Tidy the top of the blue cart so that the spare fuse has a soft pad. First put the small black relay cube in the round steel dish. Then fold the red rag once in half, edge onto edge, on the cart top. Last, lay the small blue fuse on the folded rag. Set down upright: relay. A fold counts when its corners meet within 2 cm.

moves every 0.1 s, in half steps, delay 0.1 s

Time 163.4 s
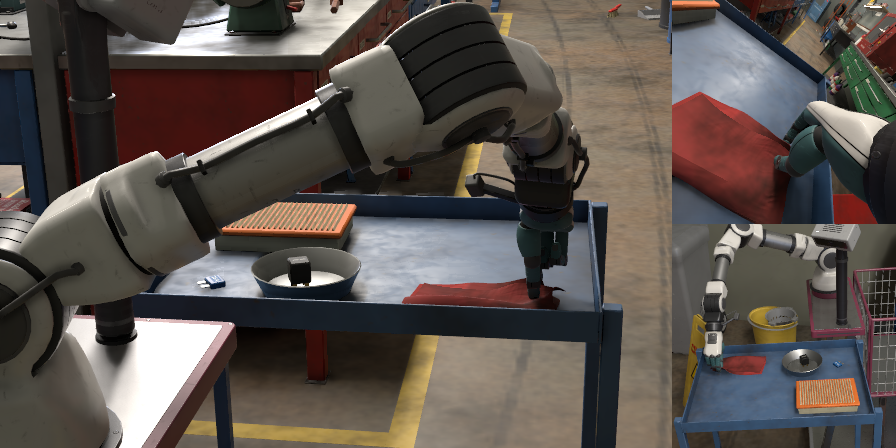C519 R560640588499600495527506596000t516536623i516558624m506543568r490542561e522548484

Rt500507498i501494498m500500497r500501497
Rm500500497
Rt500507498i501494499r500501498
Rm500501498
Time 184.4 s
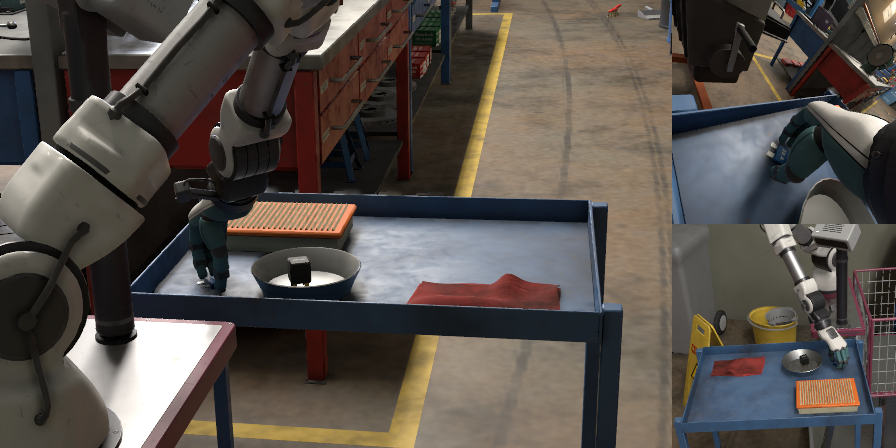C519 R453640609499600500457499590030t515524625i521568626m504569626r488569622e490522522

Rt500501499i500498499r500493499
Rt501506498i500496498
Rt501511497i500494498m500498499
Rt501512497i500493498m500497498
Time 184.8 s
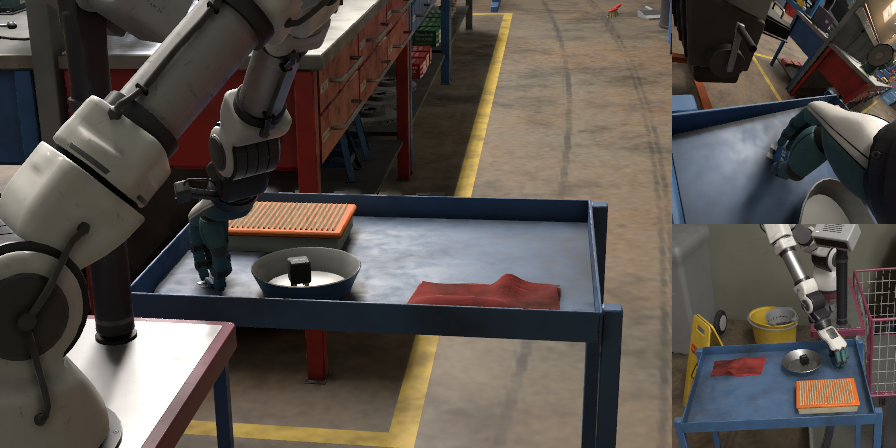C519 R453640609499600500457499590026t515525624i521566625m504567626r488561621e490522522

hold
R498490499
R498476499
R498456499e522500469
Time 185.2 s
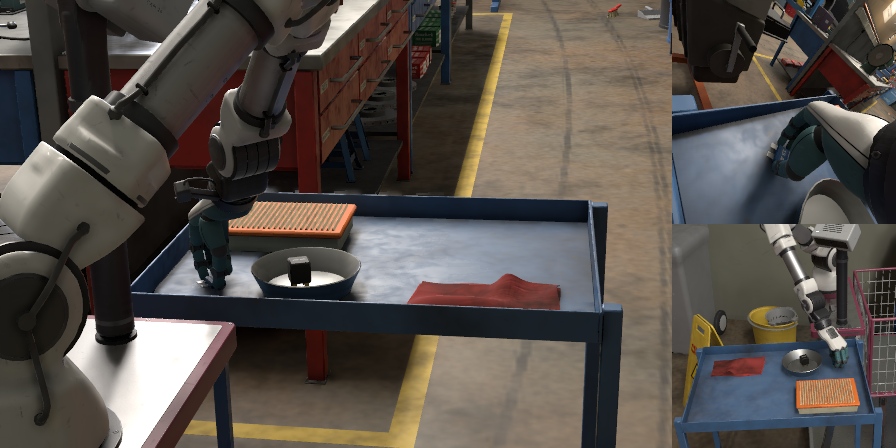C519 R453639609499600500457499590025t515526624i521566625m504567625r488560621e491521520

R504440498e532502454
R526434494e549514437
R552434488e564528425
R577456483e570544424
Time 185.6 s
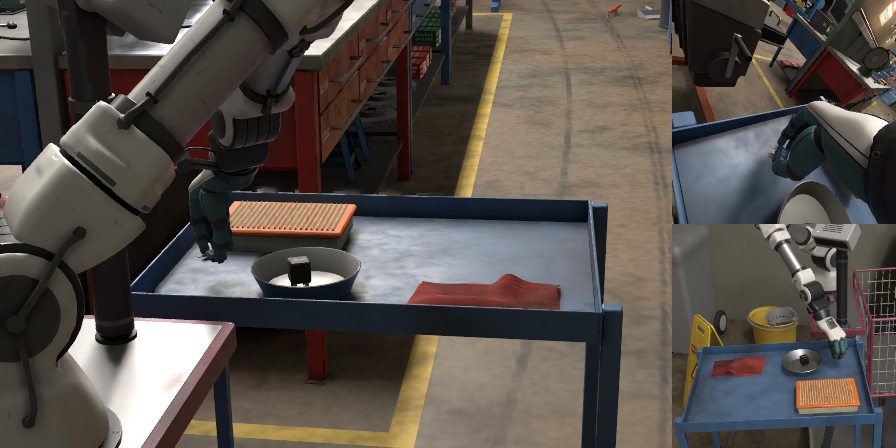C519 R457627608500600501457499590025t515526624i521566625m504567625r488560621e501524508

R595480478e571556430
R604496477e566562434
R606498476e556562437
R606498476e549560439
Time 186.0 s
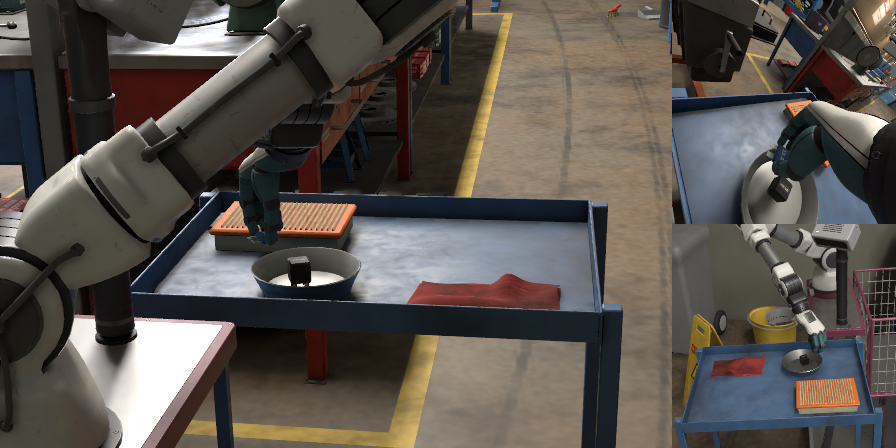C519 R477623604499600501457499590025t515526624i521566625m504567625r488560621e514536493

R604498477e542558446
R604498477e534554451
R602498479e530552457
R602498479499500497500e525548464
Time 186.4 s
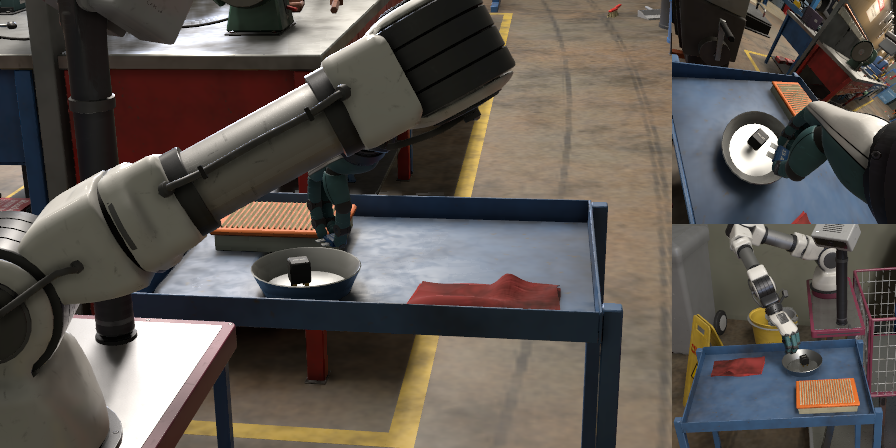C519 R500623598499600501457499590025t515526624i521566625m504567625r488560621e522548482

R604498477e520546468
R602498479e517544475
R602498479e515542481
R600500479e514540487
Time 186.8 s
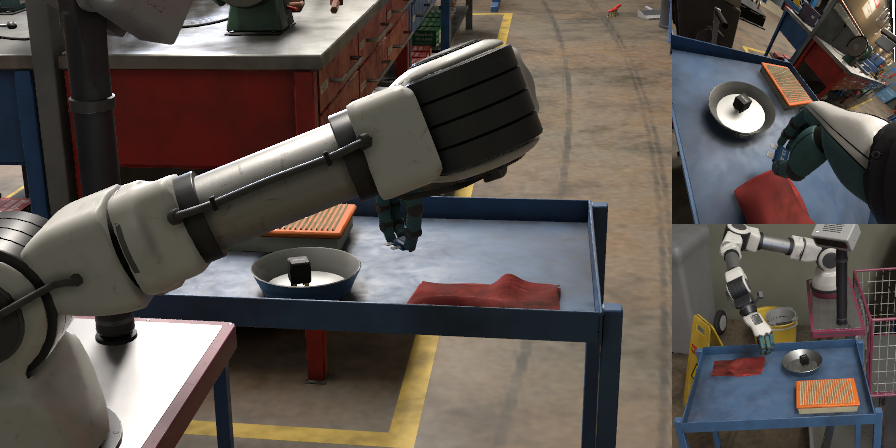C519 R523623594500600501457499590025t515526624i521566625m504567625r488560621e526557476

R595504478e512538494
R575520484
R551534489
R522532496
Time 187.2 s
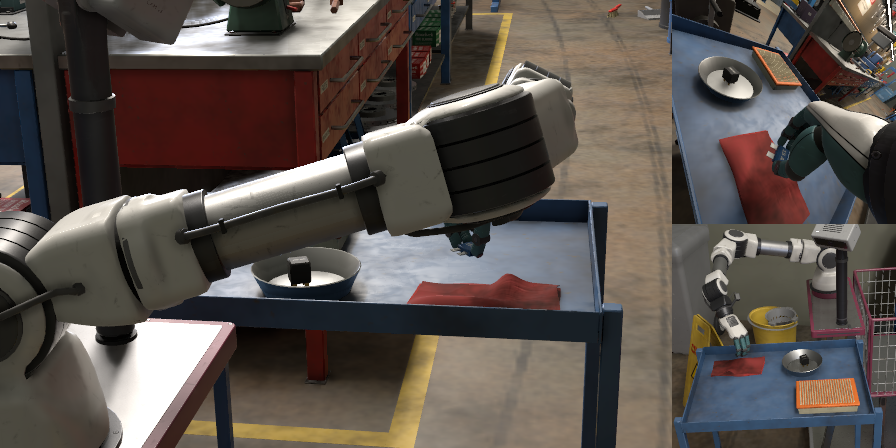C519 R541626589500600501457499590025t515526624i521566625m504567625r488560621e528565476

R506522499
R500510500
hold
hold
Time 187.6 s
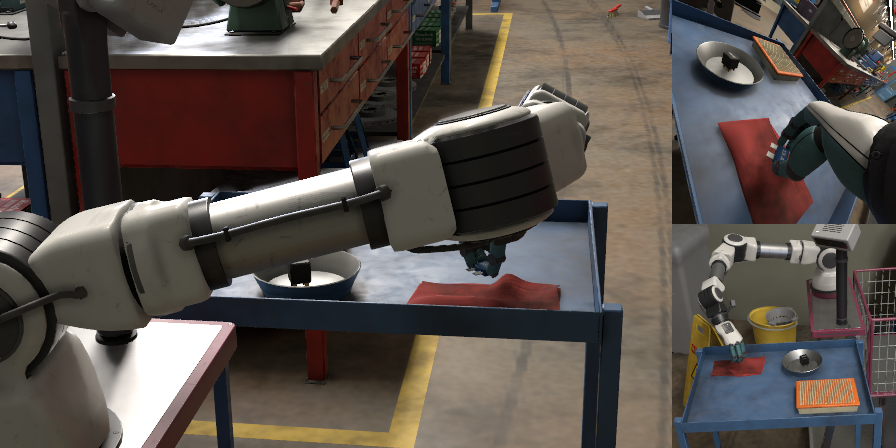C519 R544631589500600500457500590025t515526624i521566625m504567625r488560621e529567476

R497502501
R497510501
R497520501
R497528501500502500500
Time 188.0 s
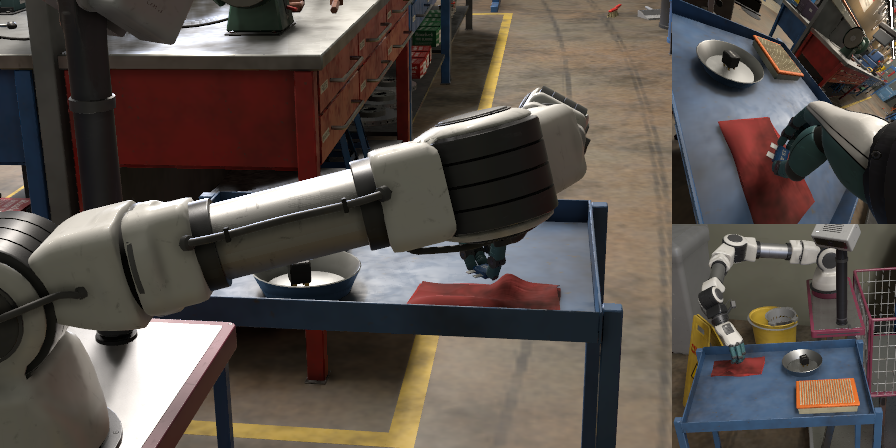C519 R543633589500600500457500590025t515526624i521566625m504567625r488560621e529568476

R497526501
R497518501
R497512501
R497508501t501508499i499494499m500498500
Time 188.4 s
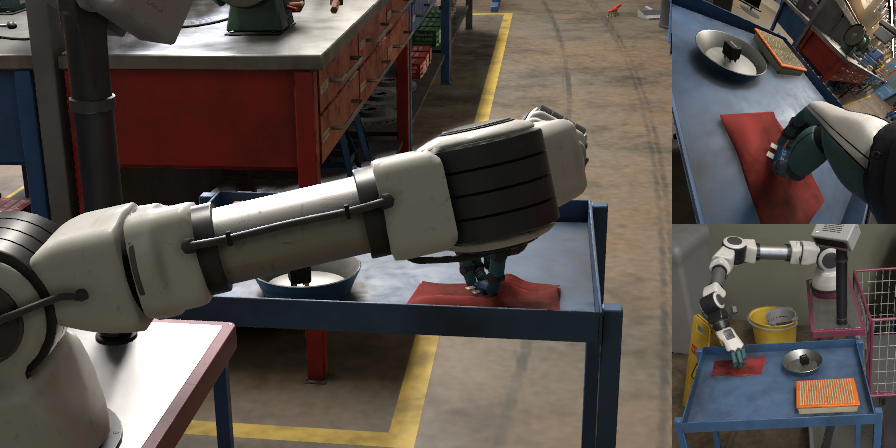C519 R543638589500600500458500591025t515526624i521566625m504567625r488560621e529570476

Rt500503500i500498500m500499500
Rt500499500i500501500m500501500r500501500
Rt500497500i500503500m500503500r500504500
Rt500495500i500505500m500505500r500506500
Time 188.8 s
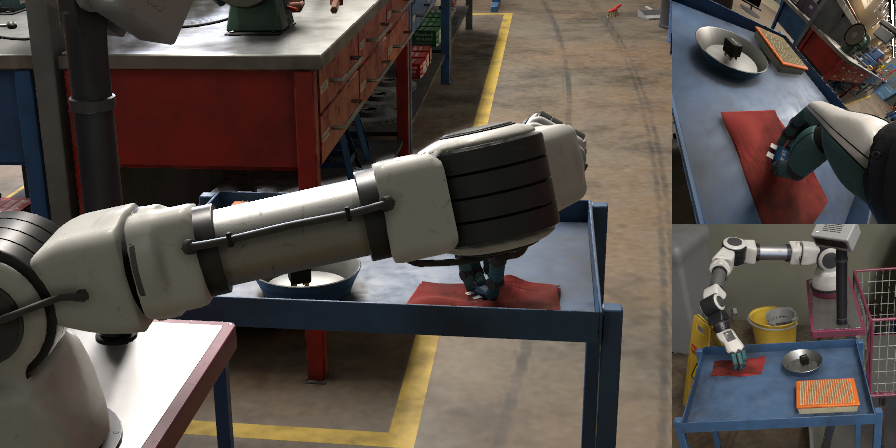C519 R543639589500600500458500591028t515525624i521567626m504568625r488561621e529571476

Rt500494500i500507500m500506500r500511500
Rt500496500r500511500
hold
hold
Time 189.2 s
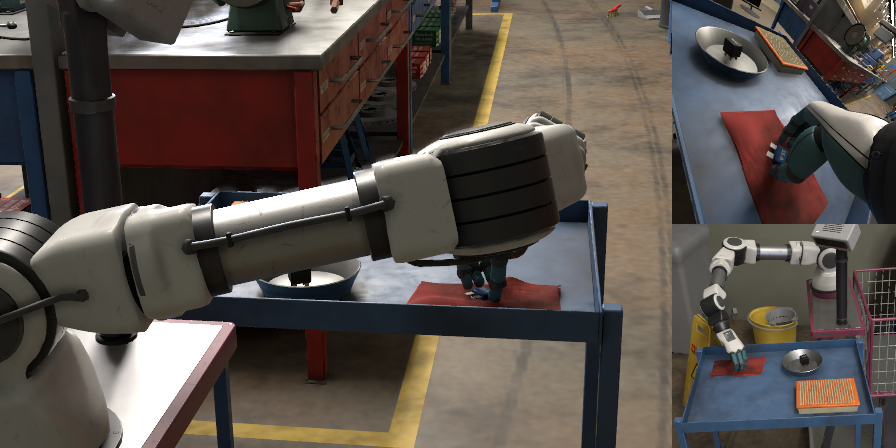C519 R543639589500600500458500591040t515519624i521574626m504574625r488573621e529571476

hold
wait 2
R500490500m500501500r500501500
R500478500t500495500i500505500m500505500r500505500
R500460500500498500500t500483500i500517500m500517500r500516501e499492497
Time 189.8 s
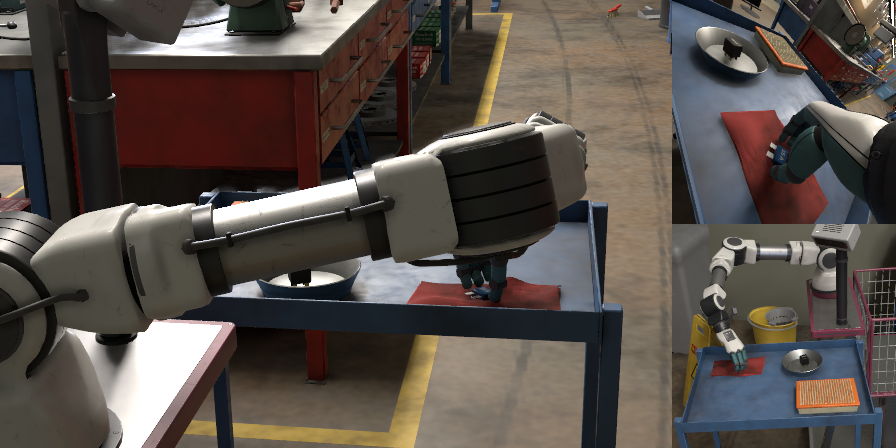C519 R543638589500600500458500591041t515519624i521575626m504575625r488576621e529570476

R498442499t501476500i500527499m500524501r500524501
R495424494t501477499m500525500r500524500
R485410487t500484498
R472414473i500506499r500507499
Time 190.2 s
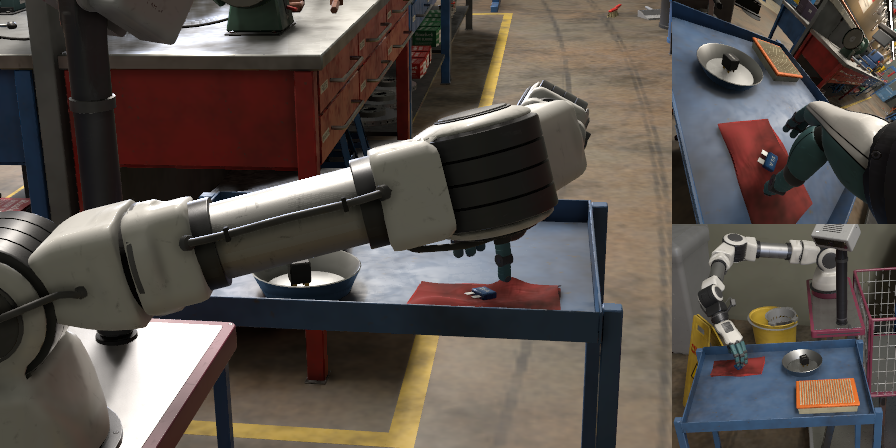C519 R543625588500600500457500590095t515492624i521602625m503603626r488603622e527562474

R460422463e486454454
R460440463e486466454
R464450468
R474466477
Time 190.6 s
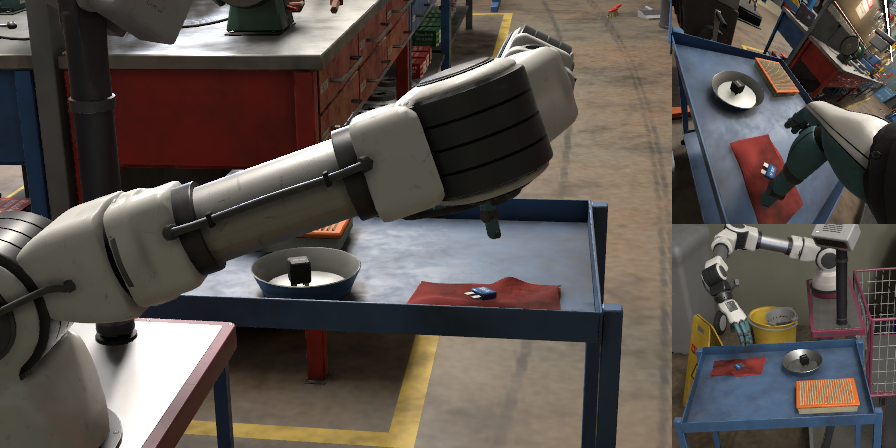C519 R535611581500600501457500590096t515488623i521606624m503606625r488607622e524553465

R485480487
hold
hold
R497498501
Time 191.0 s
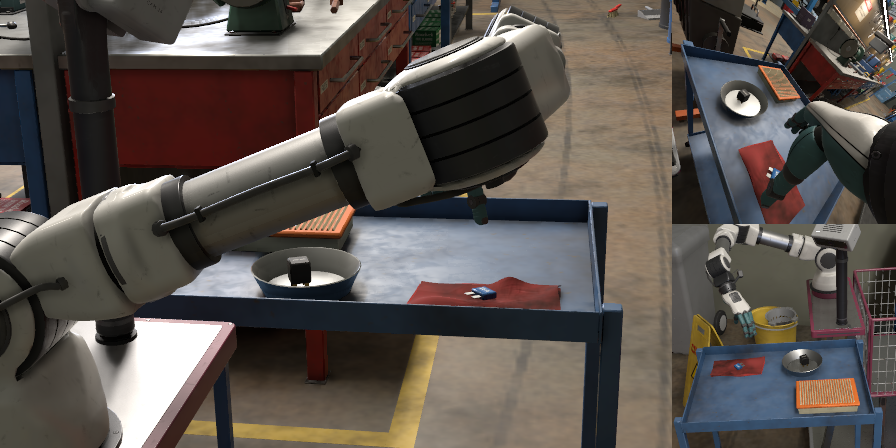C519 R533607579500600500457500590096t515488623i521606624m503606625r488607622e523551463

hold
hold
hold
hold
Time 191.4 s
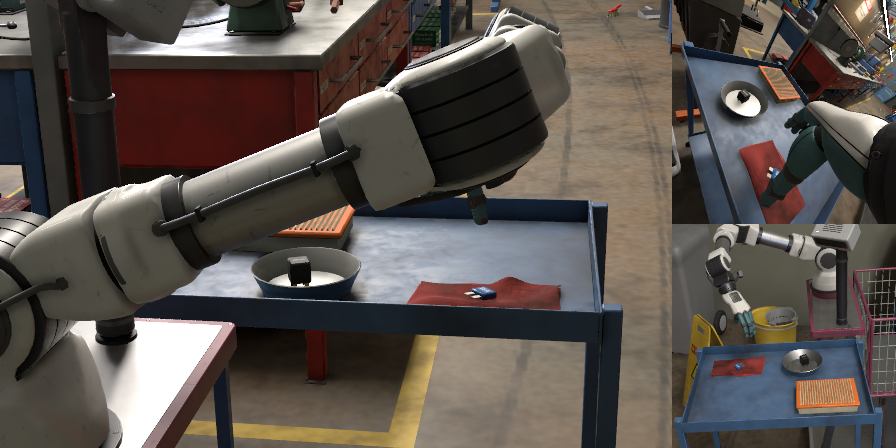C519 R533607579500600500457500590096t515488623i521606624m503606625r488607622e523551463

hold
hold
hold
hold
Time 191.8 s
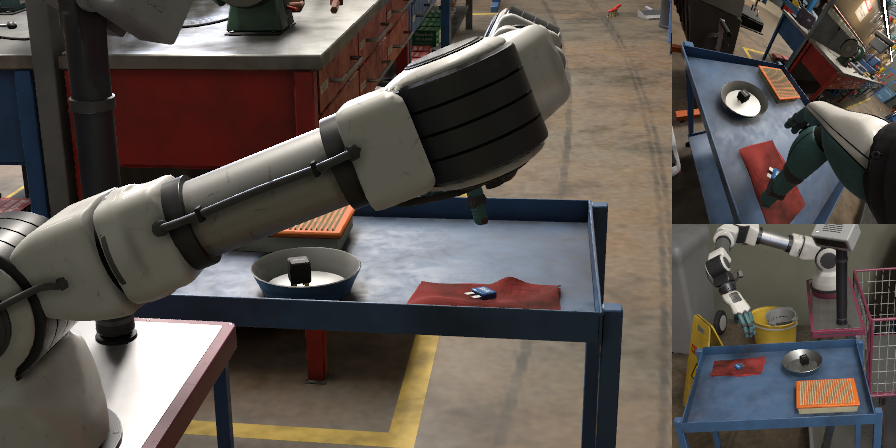C519 R533607579500600500457500590096t515488623i521606624m503606625r488607622e523551463

done
